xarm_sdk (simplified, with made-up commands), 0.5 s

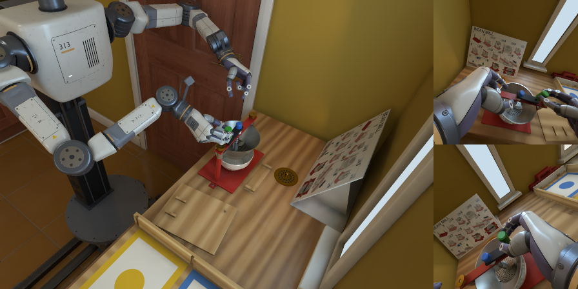R 629 137 1070, 55 71 -44, 75 -65 -9, 20, tips 15 30 124, 24 65 125, 6 65 125, -10 43 56, -22 42 50. L 576 286 1115, 32 -69 -65, -91 -42 0, 17, tips 15 -25 124, 16 -69 126, 6 -43 74, -10 -41 66, -21 -39 60. Base. Camera 960 -500 1686, -36 63 -69, 83 55 8
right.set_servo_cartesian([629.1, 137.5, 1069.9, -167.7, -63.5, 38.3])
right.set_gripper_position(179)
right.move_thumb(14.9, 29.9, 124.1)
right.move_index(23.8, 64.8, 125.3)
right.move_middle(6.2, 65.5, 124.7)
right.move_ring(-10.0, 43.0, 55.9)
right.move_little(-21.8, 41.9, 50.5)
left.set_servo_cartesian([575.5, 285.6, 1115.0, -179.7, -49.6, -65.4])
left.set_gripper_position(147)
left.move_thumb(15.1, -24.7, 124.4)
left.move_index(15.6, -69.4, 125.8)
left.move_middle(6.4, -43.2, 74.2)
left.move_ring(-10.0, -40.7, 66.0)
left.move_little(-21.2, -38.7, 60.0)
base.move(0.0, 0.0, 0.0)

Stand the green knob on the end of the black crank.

right.set_servo_cartesian([628.9, 140.5, 1053.1, -166.7, -63.4, 37.4])
right.set_gripper_position(45)
right.move_thumb(16.0, 43.1, 120.0)
right.move_index(22.8, 58.3, 123.6)
right.move_middle(5.6, 59.9, 122.7)
right.move_ring(-10.1, 43.3, 55.8)
right.move_little(-21.4, 41.9, 50.4)
left.set_servo_cartesian([575.5, 285.4, 1115.0, -179.7, -49.6, -65.5])
left.move_thumb(15.2, -24.2, 124.5)
left.move_index(15.5, -69.6, 125.8)
left.move_middle(6.3, -43.3, 74.4)
left.move_ring(-10.0, -40.7, 65.9)
left.move_little(-20.9, -38.7, 60.0)
